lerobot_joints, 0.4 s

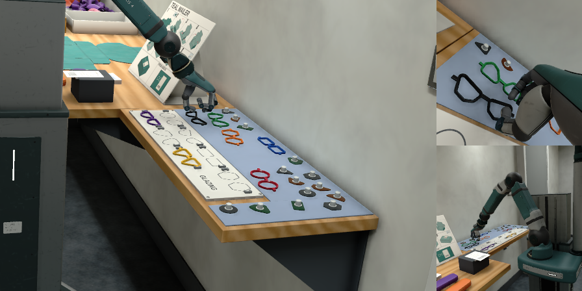R joints 96 20 114 9 3, 19 -547 26, 3 -1 -100, -15 -99 0, 8, tips 18 30 106, 18 63 108, 6 44 74. Torso joints 485. Base. Camera -1910 187 653, 87 -36 -33, -35 -93 11
{"j1.pos": 96.2, "j2.pos": 20.0, "j3.pos": 113.7, "j4.pos": 9.2, "j5.pos": 3.1, "grip.pos": 9, "thumb_x.pos": 17.5, "thumb_y.pos": 30.3, "thumb_z.pos": 106.2, "index_x.pos": 17.9, "index_y.pos": 63.4, "index_z.pos": 107.8, "middle_x.pos": 6.4, "middle_y.pos": 43.6, "middle_z.pos": 74.0, "t1.pos": 485.0, "forward.pos": 0.0, "left.pos": 0.0, "turn_left.pos": 0.0}

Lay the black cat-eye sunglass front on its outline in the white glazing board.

{"j1.pos": 96.1, "j2.pos": 19.9, "j3.pos": 113.8, "j4.pos": 9.2, "j5.pos": 3.1, "grip.pos": 9, "thumb_x.pos": 17.5, "thumb_y.pos": 30.9, "thumb_z.pos": 105.7, "index_x.pos": 17.8, "index_y.pos": 63.4, "index_z.pos": 107.8, "middle_x.pos": 6.3, "middle_y.pos": 43.6, "middle_z.pos": 74.2, "t1.pos": 485.0, "forward.pos": 24.5, "left.pos": 0.0, "turn_left.pos": 0.0}
